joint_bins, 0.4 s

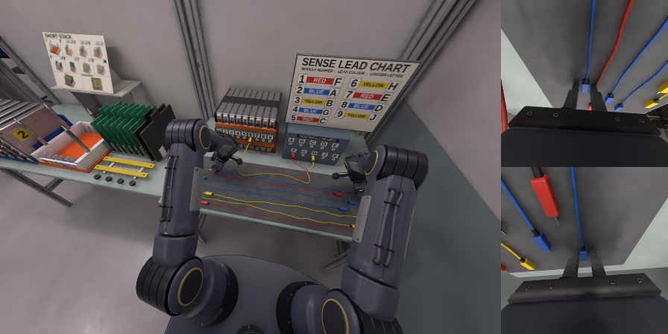R joints -1 59 -26 72 -37 47 104, 573 -421 16, 0 -49 -87, 100 0 0, 22. L joints -5 59 -13 77 -48 55 120, 571 322 17, 0 48 -88, -100 0 0, 22. Torso joints 531. Base. Camera 50 15 717, 63 13 -77, 20 -98 0

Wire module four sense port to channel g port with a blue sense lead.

128 129 128 128 128 128 128 0 128 129 128 127 128 128 128 0 128 128 128 128
